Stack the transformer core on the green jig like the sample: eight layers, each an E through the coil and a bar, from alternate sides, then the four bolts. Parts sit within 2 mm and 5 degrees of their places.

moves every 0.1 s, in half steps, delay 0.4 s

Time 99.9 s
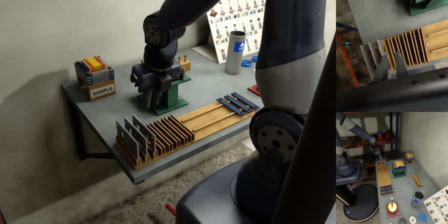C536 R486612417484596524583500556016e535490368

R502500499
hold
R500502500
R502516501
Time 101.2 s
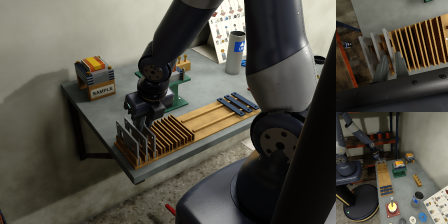C536 R482626412482595526583500555016e523494374

R502500501500500500500
hold
hold
hold
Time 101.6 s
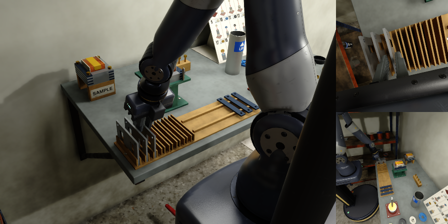C536 R482626412481595526583501556011e523494374

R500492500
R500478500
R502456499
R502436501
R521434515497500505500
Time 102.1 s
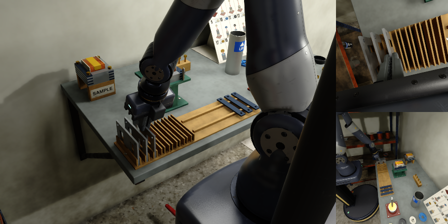C536 R483625412482595526583501556005e524494374

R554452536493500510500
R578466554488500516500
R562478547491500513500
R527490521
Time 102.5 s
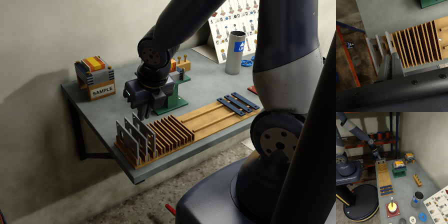C536 R483615413481595526583501556003e531491369

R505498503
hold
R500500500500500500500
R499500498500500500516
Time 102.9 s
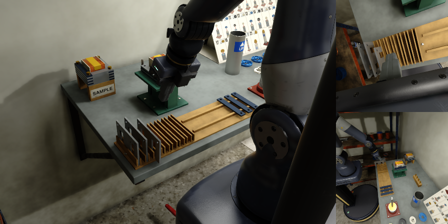C536 R495609422472594520583513555000e542488365

R489504484501500498500
R478508467505500494500
R464516448507500490500
R456526434509500487500
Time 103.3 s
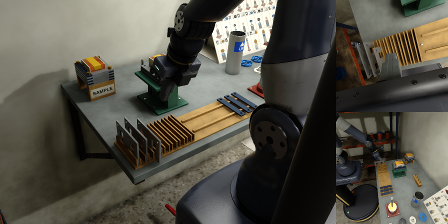C536 R495609422472594520583512555000e543488365

R467534451507500490500
R484538473
R495526491
hold
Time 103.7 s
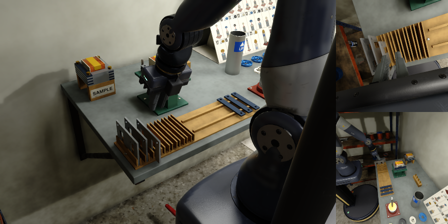C536 R489611413478595524583505556016e541488364

R502500501
hold
hold
hold
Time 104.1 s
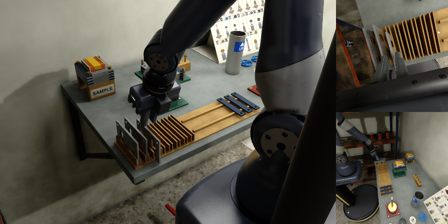C536 R486618408482595526583501556016e533490366

hold
R501500504
hold
hold
hold
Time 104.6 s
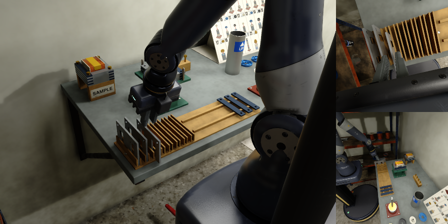C536 R486618408481595526583501556016e533490366

hold
hold
R501516498
R501532496
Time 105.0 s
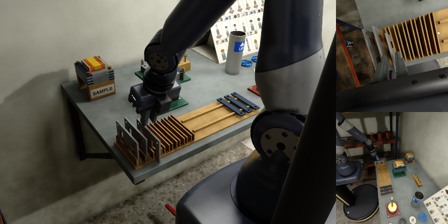C536 R486618408481595526583501556016e533490367

R501536498
R501532498500502500500
R501520498
hold
hold
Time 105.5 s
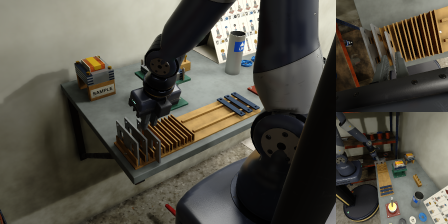C536 R486621408482595526583501556016e529491369

hold
R501498502500500500484
hold
hold
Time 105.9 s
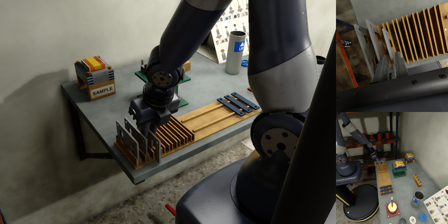C536 R486626407482595526584501555016e525493372

R502500499
hold
hold
R502492499
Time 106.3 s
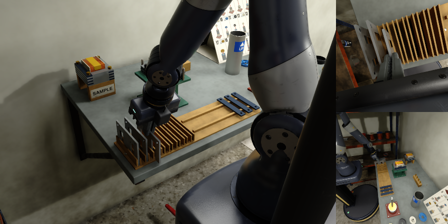C536 R486626407482595526584501555005e525493372

R502478499
R501456502
R502436501
R518436511499500504500
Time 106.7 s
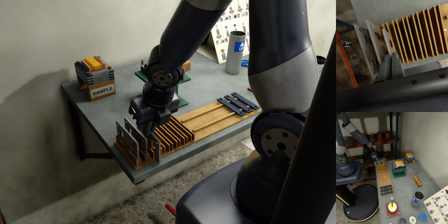C536 R486626407482595526584501555005e525493372

R547450532495500510500
R568468549489500514500
R577470557490500515500
R575472557490500515500
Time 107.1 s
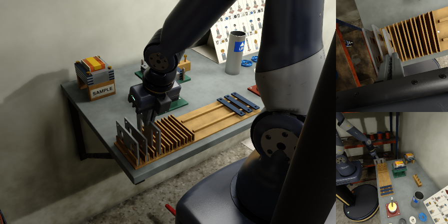C536 R486616408482595526584501555005e533490366

R573472564489498518500
R573474572487498520500
R571476579488500522500
R567478580486500523500
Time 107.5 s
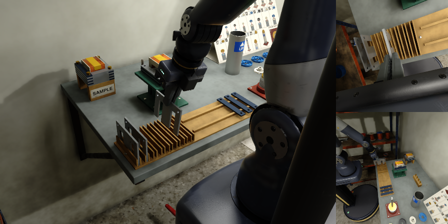C536 R501608418471594519583514554005e545488361

R564480583484500523500
R563482586484500523500
R557482588483500526500
R548484586483500528500
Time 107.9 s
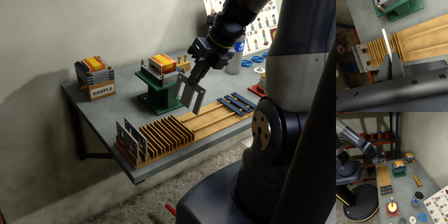C536 R516603434456589510579533552005e548488368

R526490582481500528500
R502494577480500531500
R481498572478502533500
R472502567478502533500
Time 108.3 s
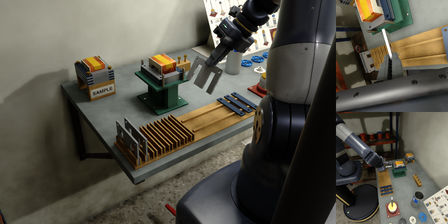C536 R529599453440580499570554546005e554494388

R466504562478500533500
R465504560478500533500
R470506553478502533500
R475510543478502533500
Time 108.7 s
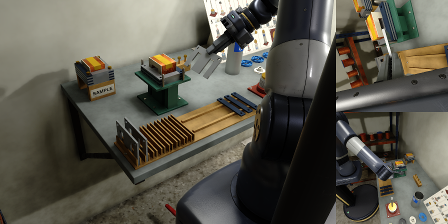C536 R529598470423562488555575536005e561507409

R479516529478500533500
R482520518480500533500
R483522513480500533500
R486522510480500531500
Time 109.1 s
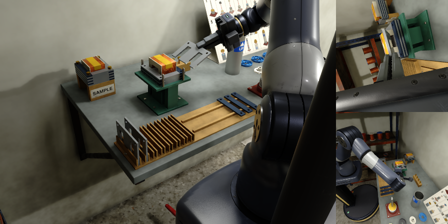C536 R522600483410539479534591522005e563524426

R490518507482500524500
R493512504489502518500
R496504501495502510500
R499500498
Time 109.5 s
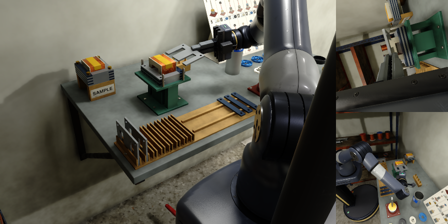C536 R518605487404512475511599507005e564541436

hold
hold
hold
hold
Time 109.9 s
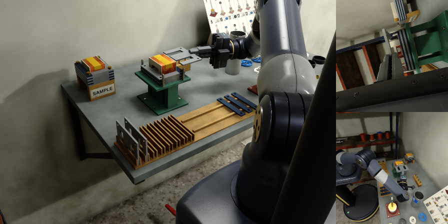C536 R517607488403500476500600500005e564551440

R499496496
R498496494
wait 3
R496500495499498502500
R492506494499498504500
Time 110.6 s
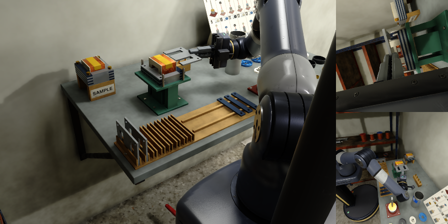C536 R516607488403500476500600500005e564550439

R492520494
R494528495
R491520492
R486506487
R478496483
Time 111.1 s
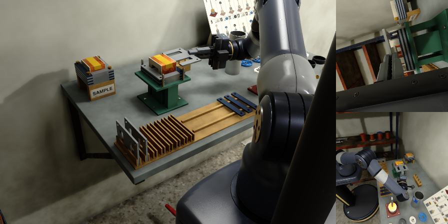C536 R516608487403499475499600499005e563551440

R474496481
R471498479
R474498481
R478498483
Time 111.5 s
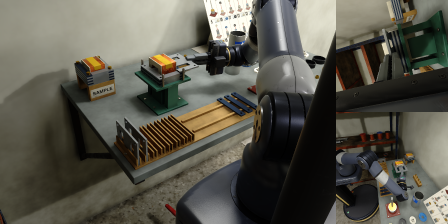C536 R513613486403498475499600499005e562553441

R484500488
R491500492
hold
hold
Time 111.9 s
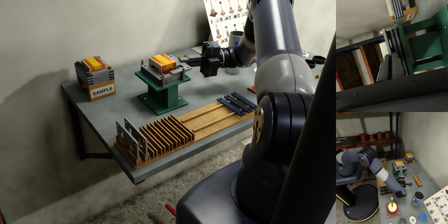C536 R507612482403499475499600499005e558550440

hold
R499498498500500500510
R499498498500500500508
hold
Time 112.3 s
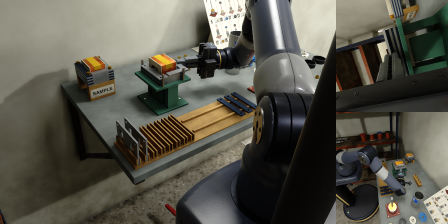C536 R505613481403499475499600499005e557549440

hold
R509498504
R522498512
R522494519
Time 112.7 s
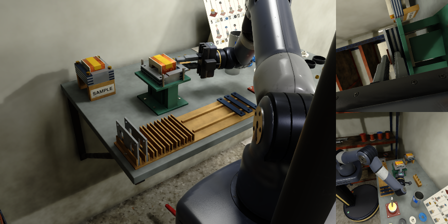C536 R505613481403499475499600499013e557549440

R507484517501500498500
R489482505
R474490489
R474498483
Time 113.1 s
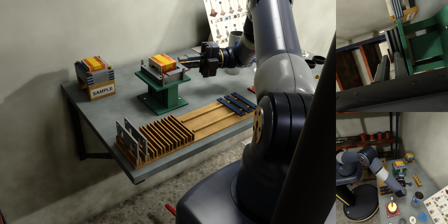C536 R508613483403499475499600499013e559550440

R481498485
R489498491
hold
hold
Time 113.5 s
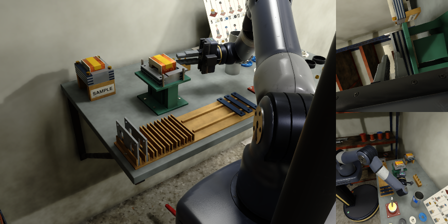C536 R505610483403500475500600500013e558549440

R520488496503500495500
R541480496507500490500
R543476498513500480500
R531480493519500472517
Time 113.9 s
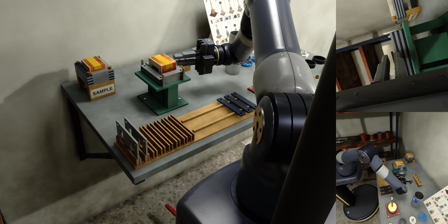C536 R503610482403500475500600500013e556547439

R525484480522498467500
R523494466520496467500
R524500453519494465500
R522504448519494465500
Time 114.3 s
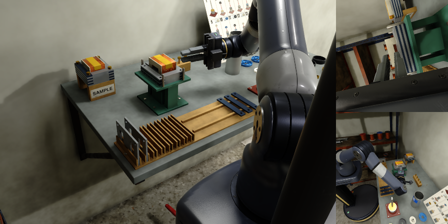C536 R510607482404513475511599507013e560541437

R522506446517494466500
R524506445517492466500
R524506445517492466500
R527508448517494466500
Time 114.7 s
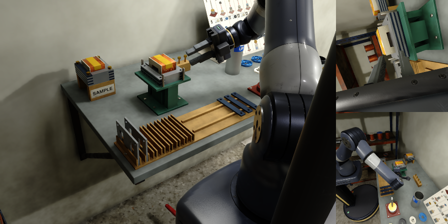C536 R516606474411540476535591522030e560526428

R532512451518494463500
R536518458517494464500
R542526467515494464500
R549534475514494463500
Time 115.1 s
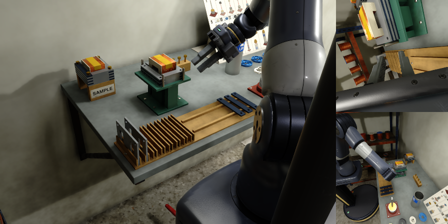C536 R521607463426563479555576535030e558512416

R557538481514496463500
R560542485512496463500
R562544484512496463500
R561542486514496463500
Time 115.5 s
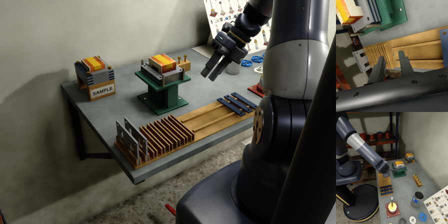C536 R529612454447583485571554546030e555503405

R561542486514496463500
R558540485512498463500
R547532488511498472500
R531520493507498481500
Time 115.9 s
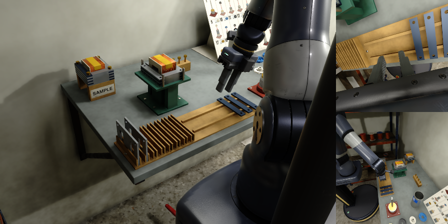C536 R542622451472596493581528552030e554500401

R517510495503498489500
R506502498
R502500499
hold
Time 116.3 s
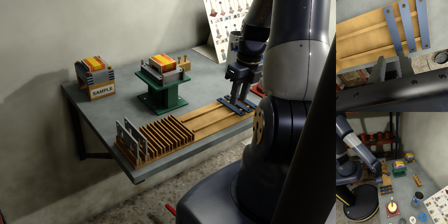C536 R553629448494600501583504555030e553500400

hold
hold
R500500500
hold
hold
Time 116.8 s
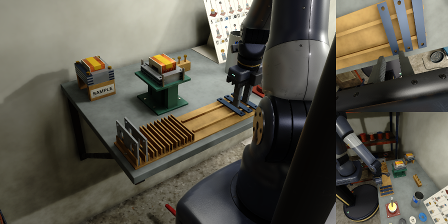C536 R555630448498600502583501556030e553500401

hold
R506512498500502500495
R510526497
R512534497
R512536497
R510530497
R503520497
R499510498
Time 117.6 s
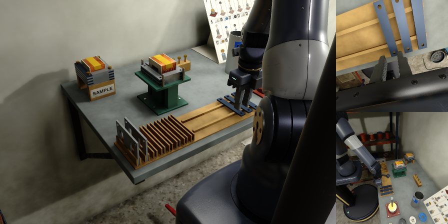C536 R556634448498600502583501555025e554502403

hold
R500500500
R502500499502500499475
hold
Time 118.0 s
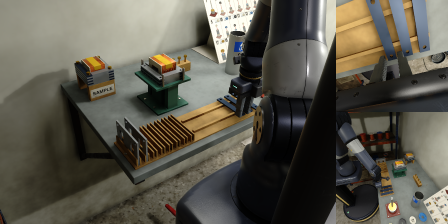C536 R557640447498600501583501555025e555505408

hold
R499498498
R499494498
R497476497
R490452495
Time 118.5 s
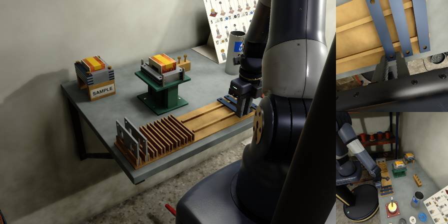C536 R557640448498600502583500555019e555505408

R471432486
R451418475
R443414469
R441414469
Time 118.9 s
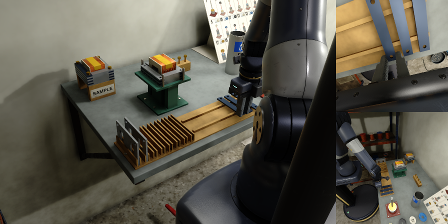C536 R557638447498600502583500555018e555504406

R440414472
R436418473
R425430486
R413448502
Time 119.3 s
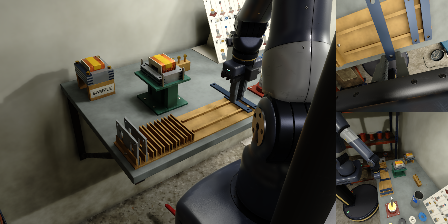C536 R548622443498600502583500555018e550495390

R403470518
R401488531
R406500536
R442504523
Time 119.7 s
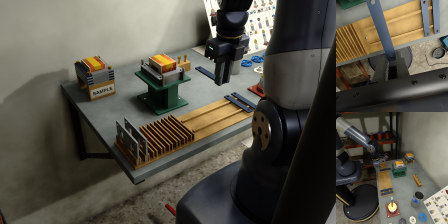C536 R534604438498600503583500555018e547489374

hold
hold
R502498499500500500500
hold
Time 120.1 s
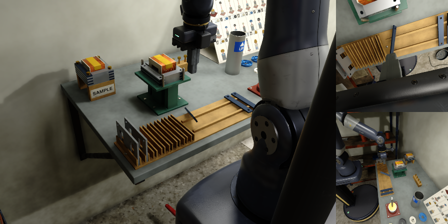C536 R512600443499600502583500555000e540491379

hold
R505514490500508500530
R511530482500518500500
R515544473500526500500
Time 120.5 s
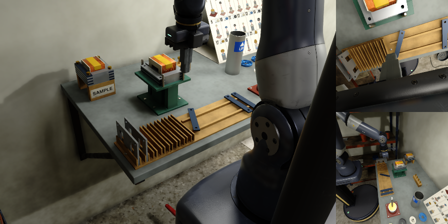C536 R510601444498600502583500555000e539492380

R519554465501532502500
R520560463501536502500
R520562463500538500500
R520566463500536500500
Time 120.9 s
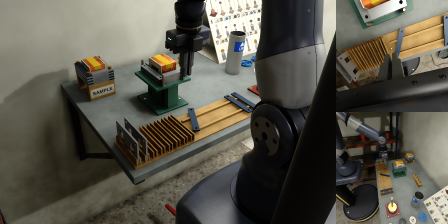C536 R511604442499600502587500550009e539492380

R518566468500532500500
R513558480500522500500
R505546490
R503526497
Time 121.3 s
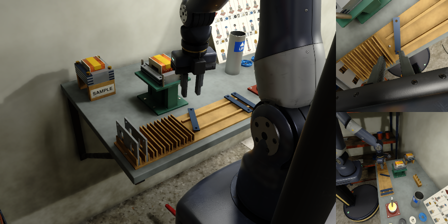C536 R515617435499600502597500526030e538493383

hold
hold
R499498498
R501502498500500500495
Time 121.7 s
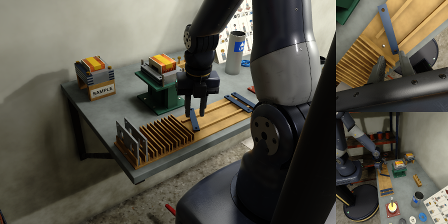C536 R518629430500600502600500509030e535496390

R508522491
R515540487500502500500
R512536490
R505524496
